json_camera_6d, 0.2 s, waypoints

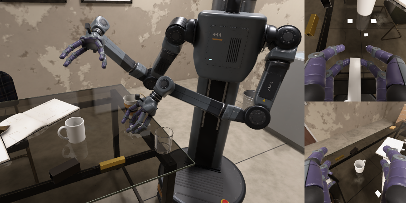R -299 -177 948, -12 78 -61, -99 -6 11, 151, tips 22 -87 176, 22 87 176, -22 87 176, -22 -87 176. L -108 123 1049, -65 76 7, -41 -43 80, 58, tips 22 39 176, 22 -38 176, -22 -22 174, -22 22 174. Camera 1381, 4 -89 -46
{"right": {"position": [-0.299, -0.177, 0.948], "rotation": [-0.047, -0.620, -0.783, -0.992, -0.064, 0.110], "gripper": 0.151, "thumb": [0.022, -0.087, 0.176], "index": [0.022, 0.087, 0.176], "middle": [-0.022, 0.087, 0.176], "ring": [-0.022, -0.087, 0.176]}, "left": {"position": [-0.108, 0.123, 1.049], "rotation": [-0.638, -0.489, -0.595, -0.414, -0.434, 0.800], "gripper": 0.058, "thumb": [0.022, 0.039, 0.176], "index": [0.022, -0.038, 0.176], "middle": [-0.022, -0.022, 0.174], "ring": [-0.022, 0.022, 0.174]}}

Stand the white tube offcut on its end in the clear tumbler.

{"right": {"position": [-0.299, -0.178, 0.948], "rotation": [-0.046, -0.620, -0.783, -0.992, -0.065, 0.110], "gripper": 0.151, "thumb": [0.022, -0.087, 0.176], "index": [0.022, 0.087, 0.176], "middle": [-0.022, 0.087, 0.176], "ring": [-0.022, -0.087, 0.176]}, "left": {"position": [-0.098, 0.101, 1.032], "rotation": [-0.640, -0.492, -0.590, -0.406, -0.435, 0.804], "gripper": 0.058, "thumb": [0.022, 0.039, 0.176], "index": [0.022, -0.039, 0.176], "middle": [-0.022, -0.009, 0.169], "ring": [-0.022, 0.009, 0.169]}}
